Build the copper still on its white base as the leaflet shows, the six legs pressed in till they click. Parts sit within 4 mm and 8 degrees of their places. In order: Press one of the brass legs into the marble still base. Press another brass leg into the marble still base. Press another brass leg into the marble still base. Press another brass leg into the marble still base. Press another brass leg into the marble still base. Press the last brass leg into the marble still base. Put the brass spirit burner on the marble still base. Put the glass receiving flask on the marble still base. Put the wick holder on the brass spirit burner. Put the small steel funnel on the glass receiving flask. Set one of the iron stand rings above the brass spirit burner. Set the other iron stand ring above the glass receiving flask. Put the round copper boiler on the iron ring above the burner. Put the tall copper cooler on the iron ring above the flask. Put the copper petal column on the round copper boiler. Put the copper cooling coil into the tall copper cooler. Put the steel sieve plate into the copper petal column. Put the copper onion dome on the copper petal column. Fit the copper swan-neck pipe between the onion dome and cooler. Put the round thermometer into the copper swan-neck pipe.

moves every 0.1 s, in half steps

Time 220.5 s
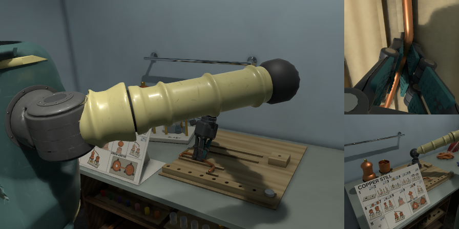C520 R519651537472594481578534553009e563550440

R492448512506500497500
R483432528515498492500e500464492
R472430545524496489500e497462497
R466434555529496486500e494460503
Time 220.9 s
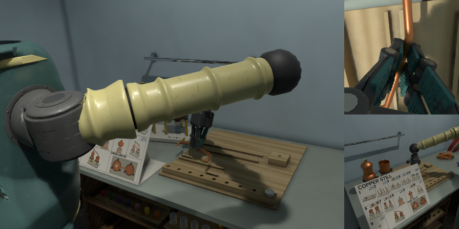C520 R516638543477597491579524557009e562543439

R466440558530494484500e493466507
R466442558533494484500e494468503
R466442558533496484500e493466505
R464444557533496484500e491468510
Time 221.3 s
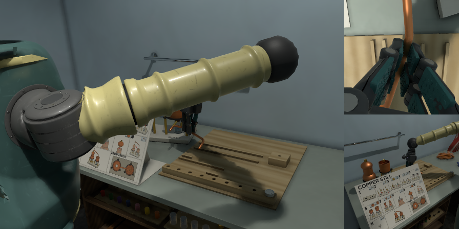C520 R509625555489598514578500563009e561535441

R464444560532494486500e489468515
R466444558532494486500e488470516
R464442557533494484500e488472516
R464442557533496484500e487476520
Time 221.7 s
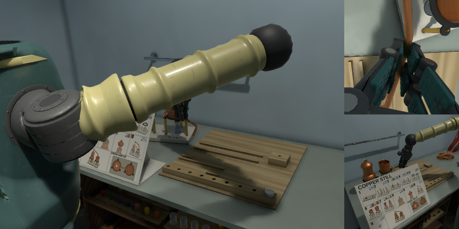C520 R501613568499593537574476563009e558529444

R464440560533496484500e487474520
R466442558533494484500e484482526
R466444558533494484500
R466442558535496486500
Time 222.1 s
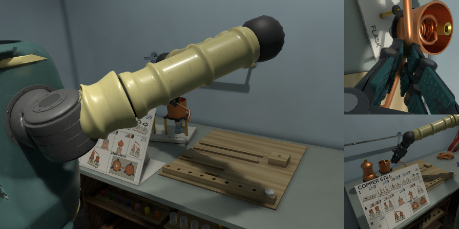C520 R494600581507581558567453557009e554524450

R466442558533496484500e486496530
R466442558533494484500e486506533
R466444558533494484500e486508533
R466444558533496484500e486512536
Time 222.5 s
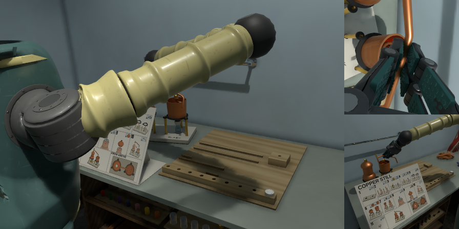C520 R487589592512566574560435548009e551523457

R464444557533496484500
R464456557533496484500
R466470555533494484500
R472494548529496486500
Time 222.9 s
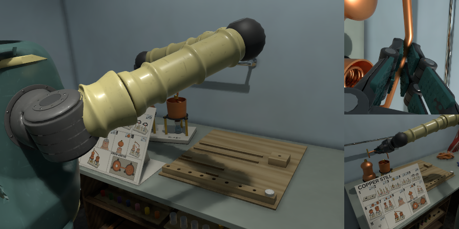C520 R478578606516542589548418530009e547527466

R479514535522498490500
R489514517513498495500
hold
R501500499
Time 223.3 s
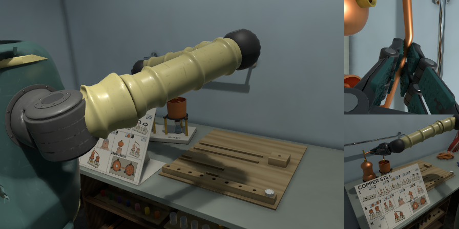C520 R475579611516532593544413522009e546533471

hold
hold
hold
R500500500
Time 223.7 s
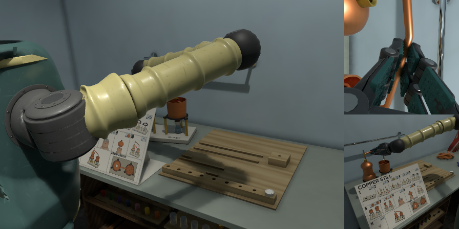C520 R475580610516532593544413522009e546534471

R501500501
hold
hold
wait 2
R499502501501502501500
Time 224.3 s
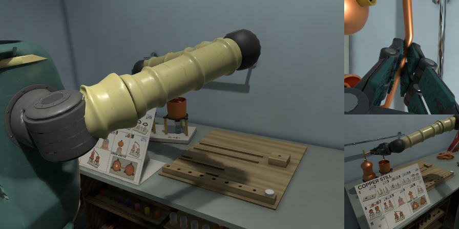C520 R476580611516532593544413522009e546534471

R497506503503502503500
R497508503
R499506501
R499508499
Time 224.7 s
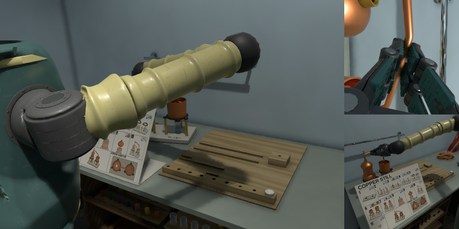C520 R476581611517531594545413520009e546536471

R499510499
R500510500
R500510500
R499510499
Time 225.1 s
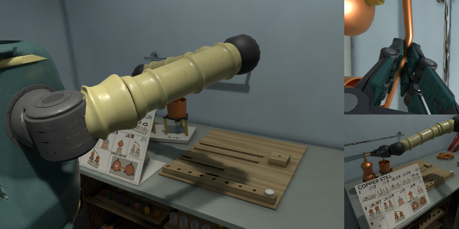C520 R476584611517531594545413520009e546537472

R499510499
R499510499
R499508499
R499504499e501512501
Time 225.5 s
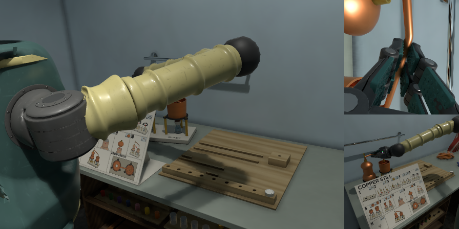C520 R476586611517531594545413520009e546539472

Re500506500
hold
hold
R500500500500500500500
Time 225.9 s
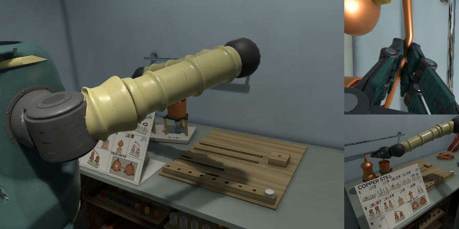C520 R476586611517530594545413520009e547540472

hold
hold
hold
R500500500500500500515
hold
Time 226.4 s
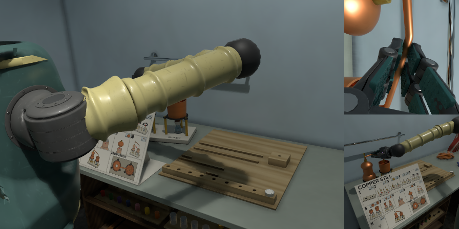C520 R476586611516530594545413520011e547540472

R499500499499502499500
hold
hold
hold
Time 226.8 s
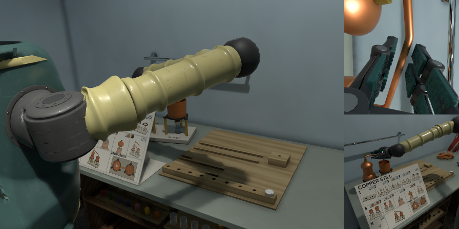C520 R476586611517531594545413520024e546539472

R498492476
R495486449499500501522
R506492425493500502500
R523506413487500502500
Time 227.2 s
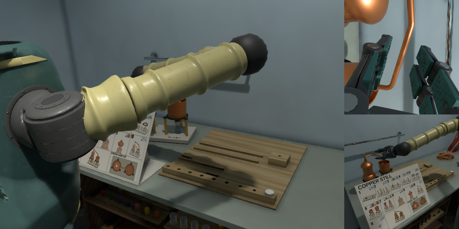C520 R477585598517534593546414523046e550536466

R541520413483500504500e537482420
R553530415480498504500e537482412
R557534417478498504500e533480411
R560534417475500504500e530482411
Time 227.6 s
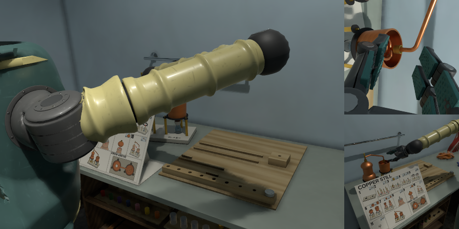C520 R488591580515547587548420535046e558532447

R559534418476500505500e524480411
R559536418478500504500e521476408
R558536415476500502500e517480410
R558534415476500502500
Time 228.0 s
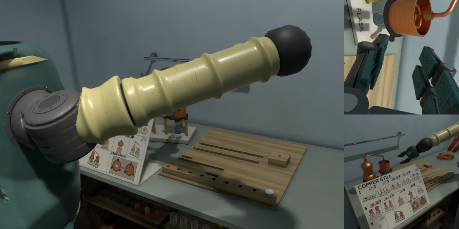C520 R499598564514560579549427547046e563529427

R557534417476500505500
R557534417476500505500
R560534417476500503500e506492413
R560534417476500503500e503498416
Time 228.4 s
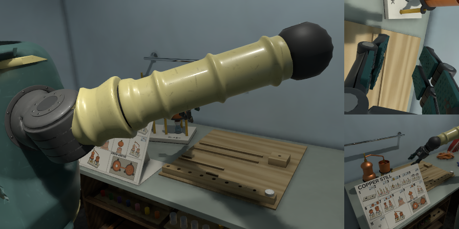C520 R512605546512572568551437558046e565527408

R558534415476500505500e499500418
R557534417476500505500e498502419
R557534417476500503500e497506424
R558534415476500503500e495510425
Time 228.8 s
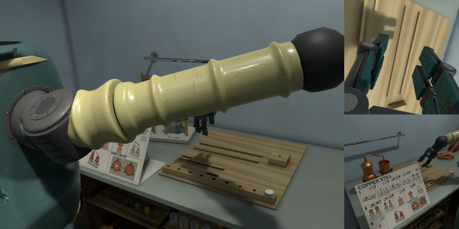C520 R527613525509584554553450569046e564528389

R559534418478500504500e494514427
R560534417478500504500e491520432
R558534415475500504500e491522435
R558534415475500504500e491526435
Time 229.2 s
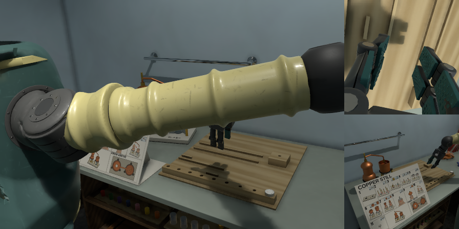C520 R538620509507591541554462575046e563532373

R558534415476500503500
R560534417476500503500
R559534418476500502500
R559534418476500502500
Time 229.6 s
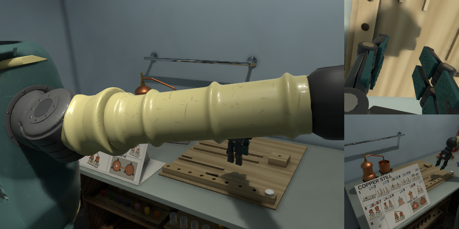C520 R552628488504597524555478581046e560538360

R558532415476500503500e488532454
R558532415478500504500
R558536415478500504500
R557534422476500503500
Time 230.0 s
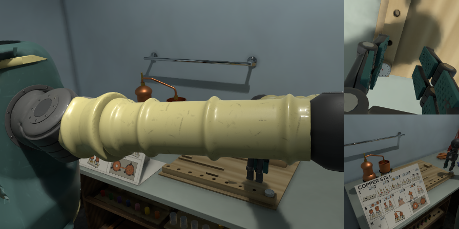C520 R563634472501599510555491583046e557545350

R544534437480500501500
R528530458487500502500
R515518478
R505506494
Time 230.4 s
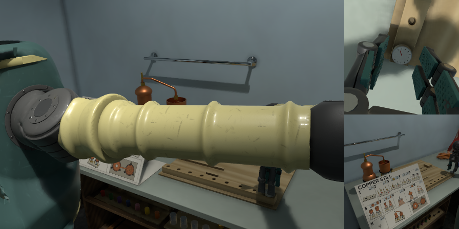C520 R571641462499600501555500583046e556547347

R500500500
R499498501499500499500
R500500500
R501510501
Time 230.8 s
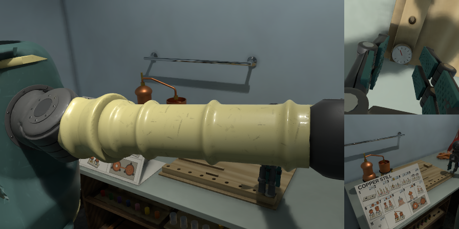C520 R571641462500600500555500583046e556547348

R503520500499500499500
R501522501
R500516500
hold
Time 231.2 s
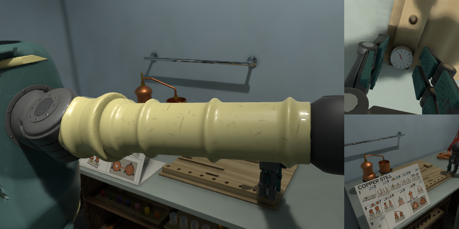C520 R571645462500600499555501583046e557547350

R499502501
R499500501500500500460
R499498501500500500460
R497498500501500499460
